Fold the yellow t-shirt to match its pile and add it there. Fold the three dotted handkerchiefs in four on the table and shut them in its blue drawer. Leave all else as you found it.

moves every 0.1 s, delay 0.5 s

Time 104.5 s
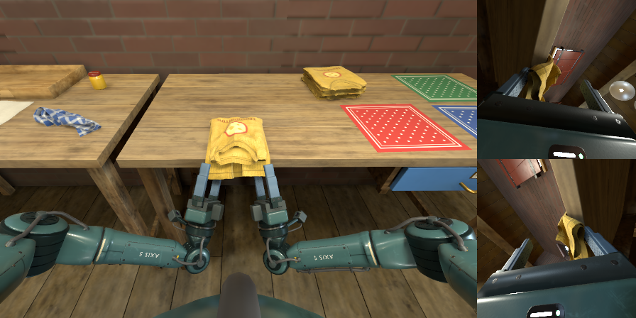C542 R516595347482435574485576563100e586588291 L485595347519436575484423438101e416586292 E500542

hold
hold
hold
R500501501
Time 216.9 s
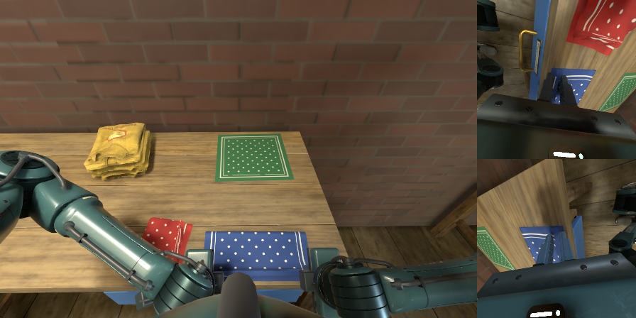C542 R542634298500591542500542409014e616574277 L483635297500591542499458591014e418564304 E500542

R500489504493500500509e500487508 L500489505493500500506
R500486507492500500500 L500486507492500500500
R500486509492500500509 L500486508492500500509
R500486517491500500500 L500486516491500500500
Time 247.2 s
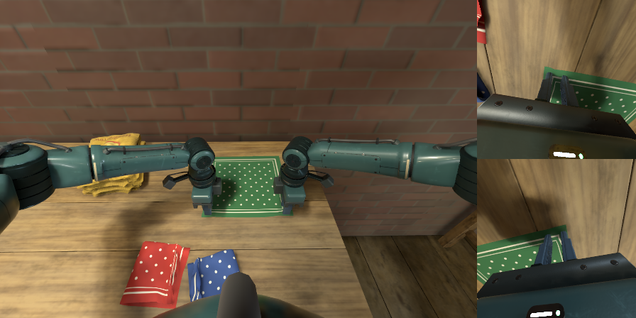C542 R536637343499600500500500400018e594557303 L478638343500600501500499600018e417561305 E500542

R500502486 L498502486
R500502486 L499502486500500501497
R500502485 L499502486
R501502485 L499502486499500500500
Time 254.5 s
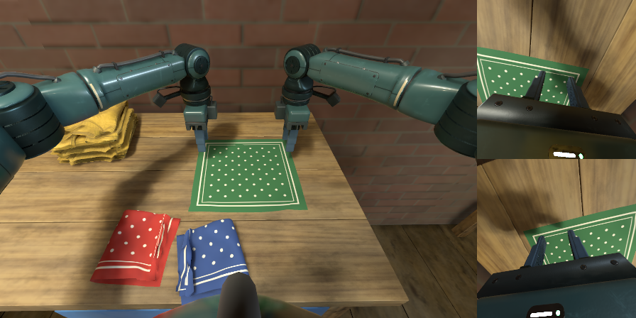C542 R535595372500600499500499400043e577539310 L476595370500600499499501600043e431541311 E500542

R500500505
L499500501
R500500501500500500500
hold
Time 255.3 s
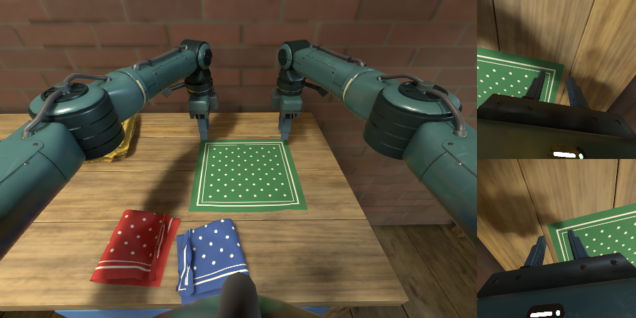C542 R534596384500600499501499400043e557542312 L476596382500600500500500600043e449542312 E500542

R500508500 L500508500
R500507500 L500507500
R500507500 L500507500
R500507500 L501507500
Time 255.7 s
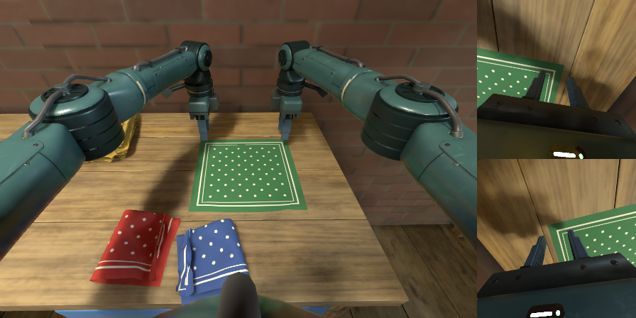C542 R534597384500600499501499400043e557542312 L476598382500600500500500600043e449543312 E500542

R500506500 L501507500
R500506500 L500506500
R500506500 L499506500
R500506500 L500505500
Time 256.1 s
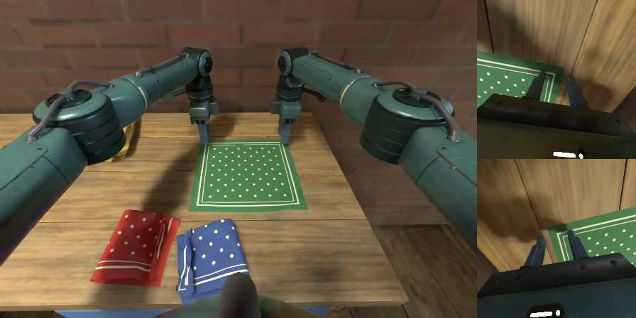C542 R534600384500600499501499400043e557544312 L476601382500600500500500600043e449545312 E500542

R500505500 L500505500
hold
hold
R500505499500500500495 L500504499500500500495
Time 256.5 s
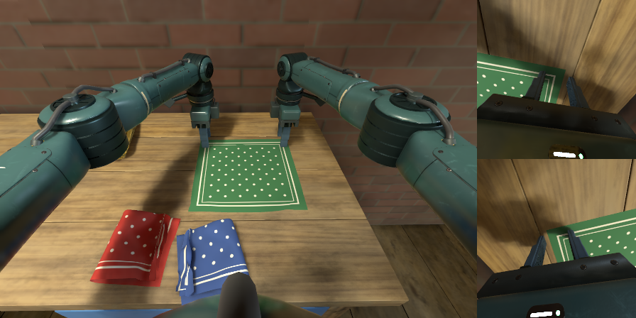C542 R534603384500600500501500400043e557545312 L476604382500600500500500600043e449546312 E500542

R500505497500500500490 L500504498500500500491
R500505497 L500504498
R500505499500500500494 L500504499500500500495
R500505498 L500504498
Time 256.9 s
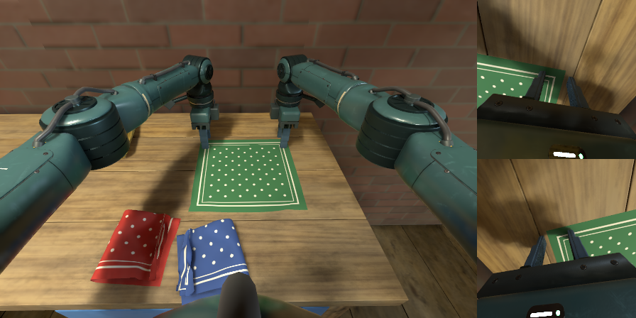C542 R534603384500600500500500400043e556546313 L476604382500600500500500600043e450546312 E500542

R501505498500500500495e508497500 L500504498500500500495
R500505497 L500504497
R501505498500500499496 L499504498500500500496
R500505497 L499505497
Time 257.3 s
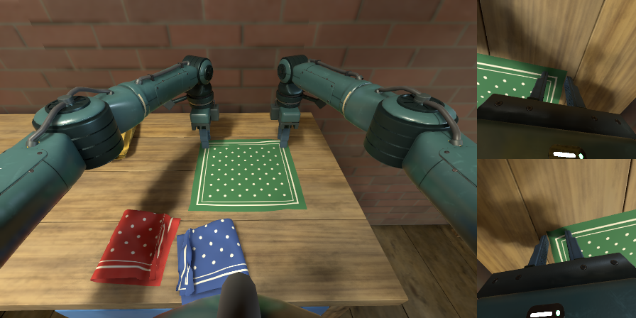C542 R534603383500600500500500400028e560546313 L476604381500600500500500600028e447546312 E500542

R500505498500500500495 L500505498500500500495
R501505497 L500505497
R501505498500500500496 L499505498499500500495
R501505497 L499505497499500500500e494498499
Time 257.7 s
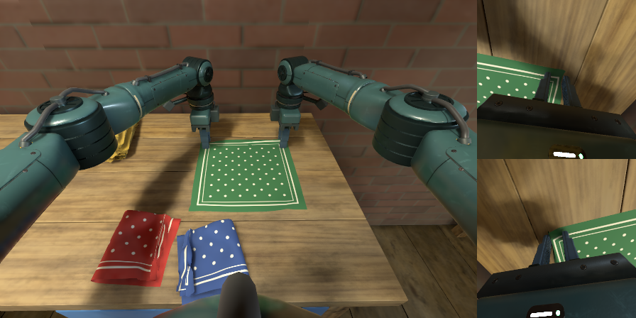C542 R534604382500600500501500400019e562545313 L476604380500600500500500600019e444547312 E500542

R501505498499500500497 L500504498500500500497
R500505497 L500504497
R500505498500500500495 L500504498500500500495
R500505497 L500504497
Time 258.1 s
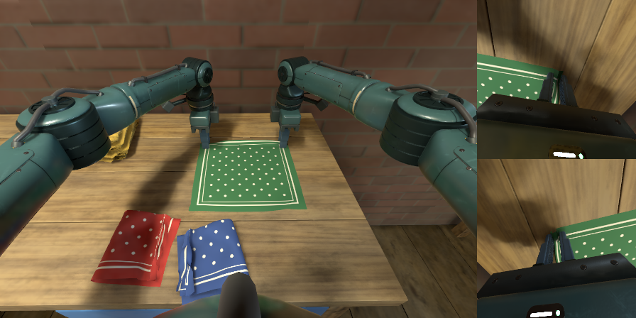C542 R534604381500600500501500400010e565544312 L476604379500600500500500600009e442547312 E500542

R501505497 L500505497
hold
hold
hold
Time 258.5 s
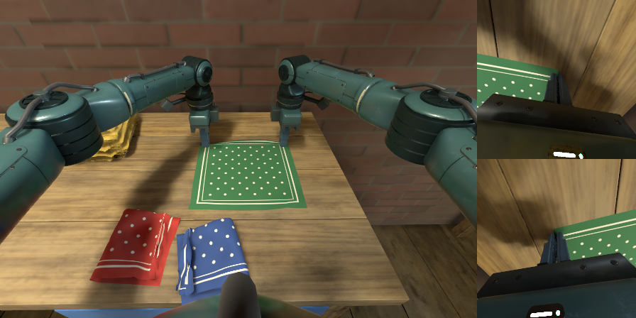C542 R534603380499600500501500400002e567544312 L476603378500600501500499600001e440545312 E500542

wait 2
R500505499499500499500
hold
R501500497500500500500 L500500497500500500500
R501493493502500500500 L500492493501500500500
R500487491503500500500 L500486490503499500500
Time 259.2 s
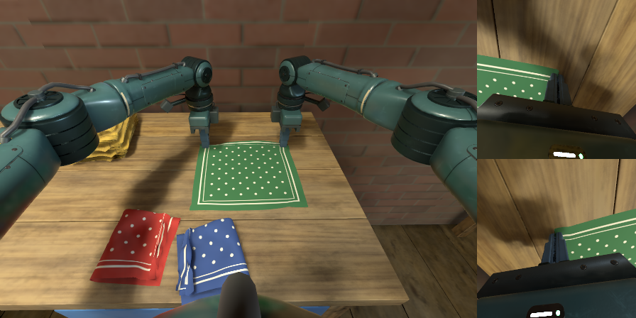C542 R534603379499600501501501400002e568544312 L476603377500600501500499600001e439545312 E500542

R500485489503500500500 L500484489504500500500
R500486489503500500500 L500487489503500500500
R501487489503500500500 L500487488503500500500
R501486488504500500500e519489494 L500486487503500500500
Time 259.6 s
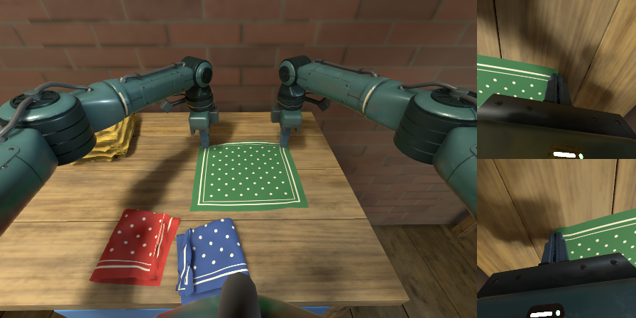C542 R534602377500600502501502400002e572542311 L476602376500600502500498600001e436544311 E500542

R501486487504500500500e517486494 L500486487503500500500
R500487487503500500500e514488494 L501486487503500500500
R500486487503500500500e514493494 L500486486503500500500
R501484486503500500500e515492493 L500485485503500500500
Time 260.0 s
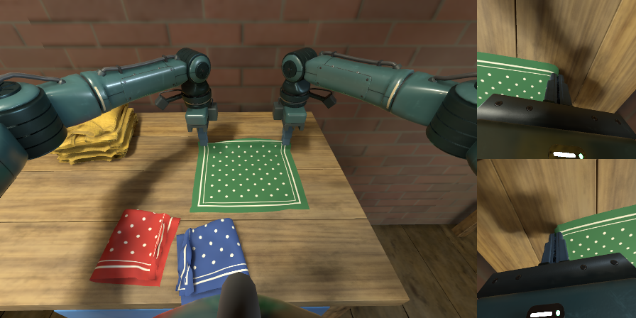C542 R534595372500600507501507400002e580539309 L476596371499600508500492600001e427540310 E500542

R501485485503500500500 L500485485503500500500
R501486485503500500500 L501486485503500500500
R500485485504500500500 L501486485504500500500
R500486485504500500500 L500486484504500500500
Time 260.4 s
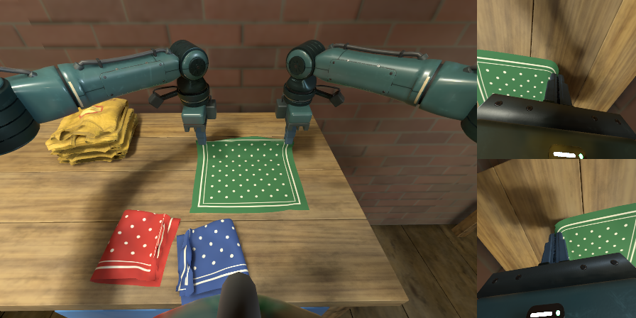C542 R535589366500599513501513401002e588535306 L476589364499599513500487599001e420537308 E500542

R501487485503500500500 L500487483503500500500
R501490484503500500500 L500489484503500500500
R500492484503500500500 L500492484503500500500
R500496484503500500500 L500497484503500500500
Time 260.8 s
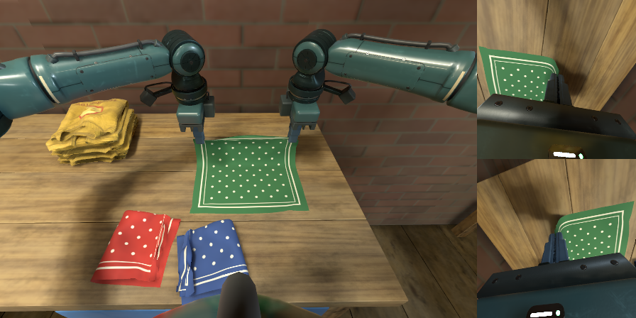C542 R535583360500598518501518402002e594531303 L477584358499598518500482598001e415533306 E500542

R500502484503500500500 L500502484503500500500
R501507484503500500500 L500506484503500500500
R501510484503500500500e510500493 L501510484503500500500
R500511484504500500500 L500513484503500500500
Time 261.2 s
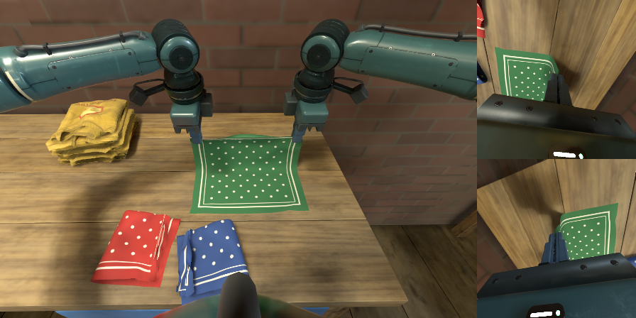C542 R535578352500597524501524403002e599529300 L477578350499597524499476597001e410531303 E500542

R500512485504500500500 L500513484503500500500
R501513485503500500500 L500514484504500500500e494502497
R501514485503500500500 L500514484504500500500
R501514485503500500500 L500514485503500500500
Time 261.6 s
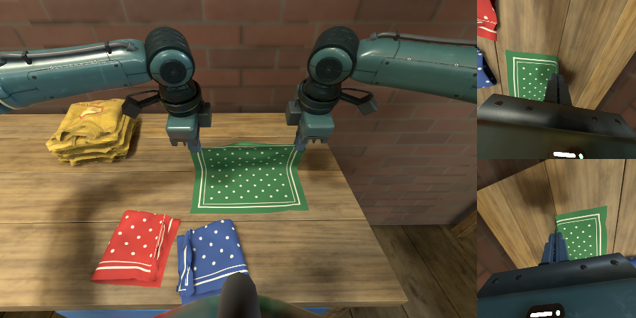C542 R535581344500596529501529404002e603529297 L477581343499596529499471596001e407531302 E500542

R500514485503500500500 L501514485503500500500
R500514486504500500500 L501514486503500500500
R501514487504500500500 L500514486503500500500
R501513487503500500500 L500513487503500500500
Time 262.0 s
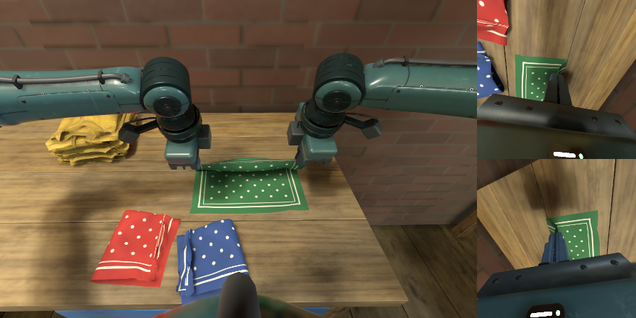C542 R536586339500594533501533406002e606531295 L477587337499594534500466594001e404533300 E500542

R500512488503500500500 L500512488504500500500
R500512488504500500500 L500512488504500500500
R500511489504500500500 L500512488503500500500
R501511490504500500500 L500512490503500500500
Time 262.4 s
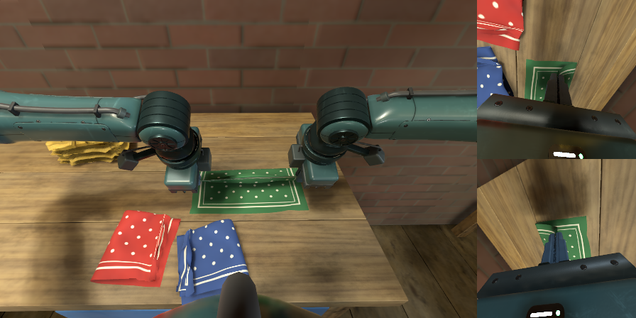C542 R536593332500592539500539408002e609534294 L477593330499592539500461592001e403536300 E500542

R501512491503500500500 L500512491503500500500
R500508493502500500500 L500508493503501500500
R500503497 L500504497
hold
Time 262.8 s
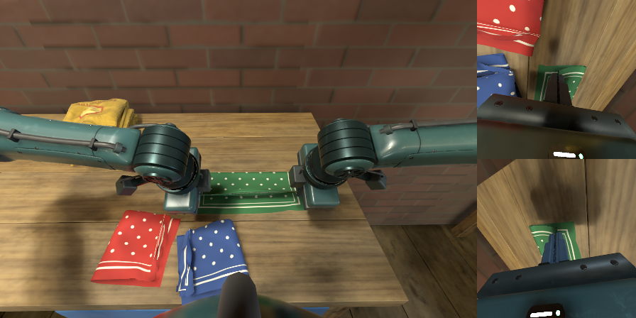C542 R536598327500590544500544410002e610537293 L477599325500590544499456590001e403539300 E500542

hold
hold
R500500500
hold
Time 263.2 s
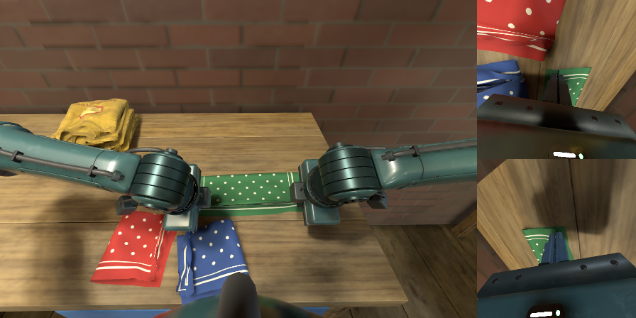C542 R536601324500589547500547411002e610539293 L477602322500588547500453588001e403542300 E500542

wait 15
R500500498 L500499498
R500499497501500500512 L500499496500499500512
R500499498
R500500499500500500500
L500500500
hold
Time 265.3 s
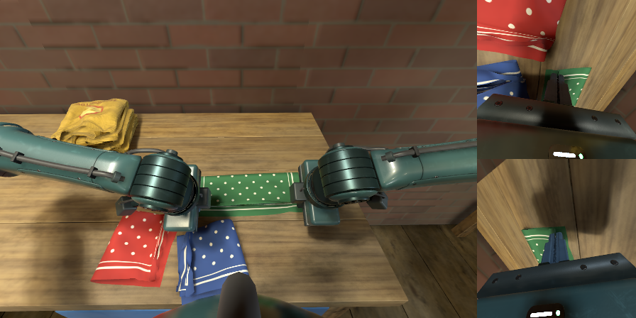C542 R536601324500588547500547412002e610539293 L477602321500588547500453588001e403542300 E500542

hold
hold
hold
hold
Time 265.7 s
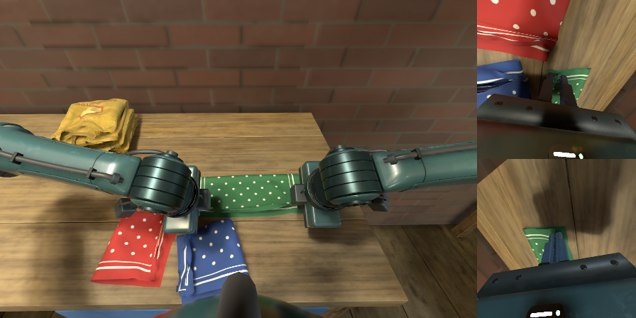C542 R536601323500588547500547412002e610539293 L477602321500588547499453588013e404542301 E500542

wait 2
R500500497498500500500 L500500497499500500500
R500500494497500500500 L500500494497500500500
R500500494497500500500 L500500494496500500500
R500500494497500500500 L500500494496500500500
R500500494497500500500 L500500494497500500500
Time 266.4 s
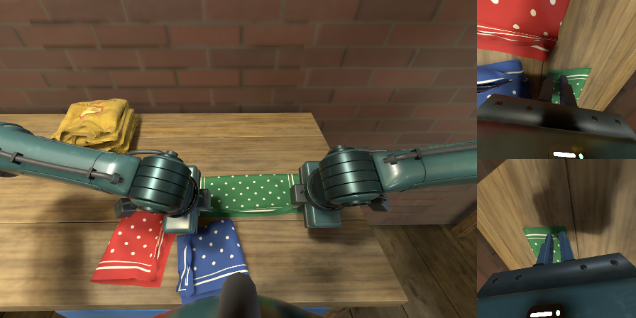C542 R536601323500588547500547412014e610539293 L477602321500588547499453588013e404542301 E500542

R500500493496500500500e499495500 L500500493497500500500
R500500494496500500500 L500500493497500500500e500496500
R500499495496500500506 L500499495496500500506
R501493499495500500500 L500494500494500500500
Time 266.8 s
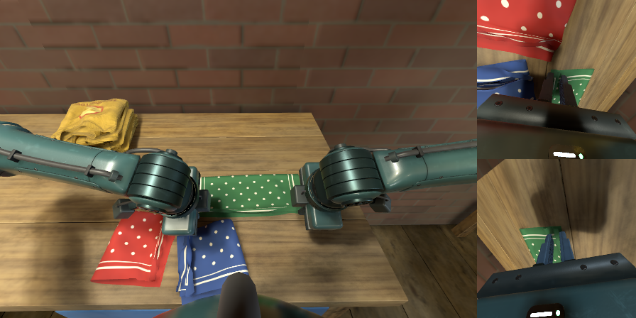C542 R536601321500590543500543410014e610539293 L477602319500591542499458591013e403542300 E500542

R500488504493500500507 L500487505493500500510
R500486507492500500500 L500485506493500500500
R500485509492500500509 L500485508492501500509
R500485515492500500500 L500485515492500500500
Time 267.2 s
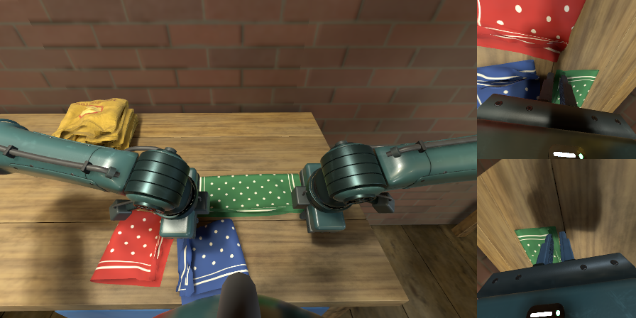C542 R536601318500593537501537407018e610537293 L477601316500593538499462593015e403540300 E500542

R500485522491500500509 L500485522491500500509
R500485525491500500500 L501485525491500500500
R500486523492500500500 L500486524492500500500
R500492514495500500500 L500491515
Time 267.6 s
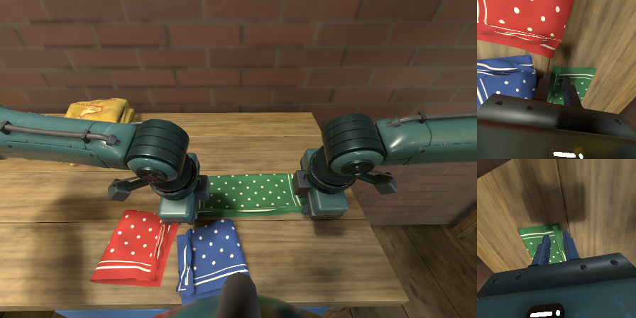C542 R536595321500596527500527404034e610534292 L477595318500596527500473596034e402537300 E500542

L500498505499500500500
L500500500
hold
hold
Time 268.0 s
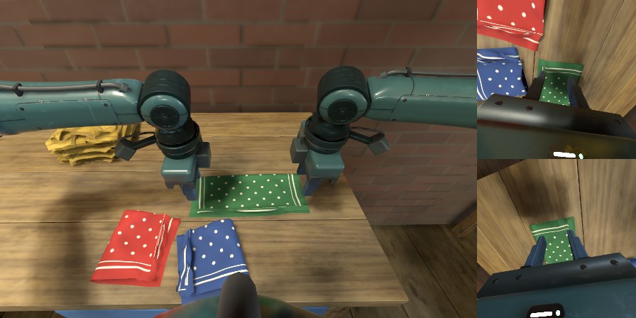C542 R536587331499599513501513401043e606531295 L477588329500599513500487599043e405535301 E500542

hold
B499502495
B498508481
B497515464
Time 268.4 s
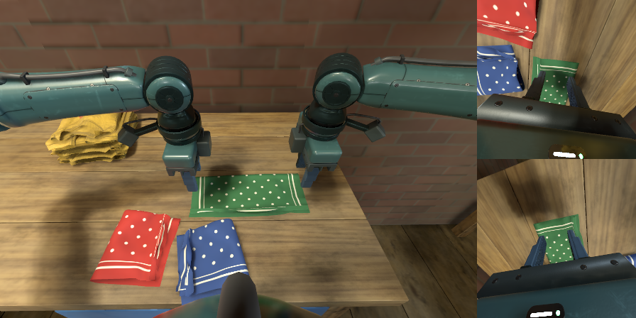C542 R536587332499599512501512401043e606531296 L477588330500599512500488599043e405535301 E500542

B495520451
B495522447
B496520452
B497514466
B498506484
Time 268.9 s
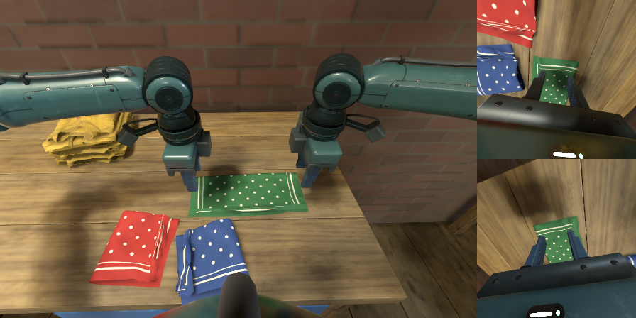C542 R536587332499599512501512401043e606531294 L477588330500599512500488599043e406535303 E500542

hold
hold
hold
hold
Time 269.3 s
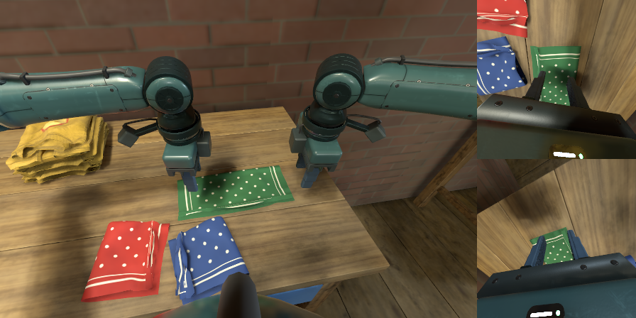C542 R536587332499599512501512401043e606531295 L477588330500599512500488599043e406535302 E500542

hold
R502500501500506501500 L505497510498506500500
R504500502500512502500 L511495519496512500500
R505500502500514502500 L514495522495515500500
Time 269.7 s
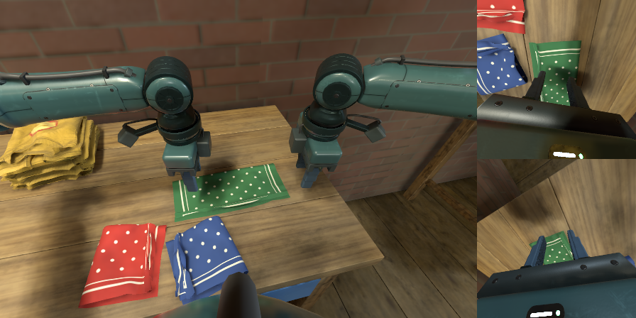C542 R536587332499599512501512401043e606531296 L477588329500599512500488599043e405535301 E500542

R504500502500515502500 L513495521496515499500
R502500502500515502500 L512496520496514499500
R502500502500514502500 L513497519496514500500
R502500501501514502500 L515498518496514500500
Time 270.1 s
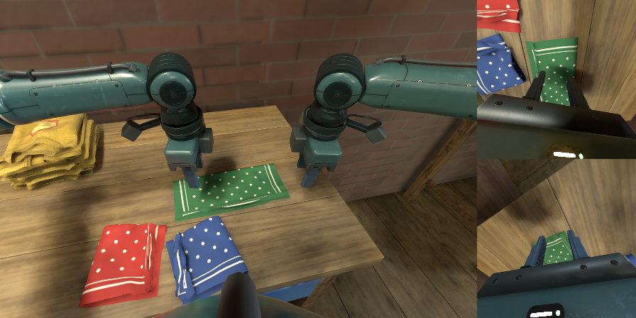C542 R537587332499599512492512401043e606532295 L480587334501600509509491599043e409535303 E500542

R501500501501514503500 L515499516496514500500
R500500501500514503500 L515500514496515499500
R501500501500514502500 L515500512496515499500
R500499500500514502500e500495499 L516499510496514500500
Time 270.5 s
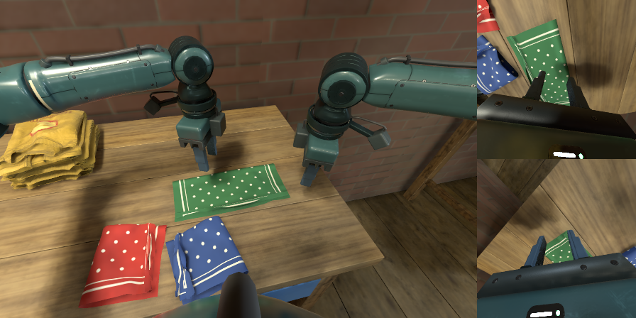C542 R538587333498599513467511406043e607532295 L486585344503600501533499594043e418535307 E500542

R500499500500514502500 L517499507496514500500
R499500500500514502500 L518500506498514499500
R498502500501514503500 L518502505499514498500
R496503500501515503500 L518503504499515497500e518500500
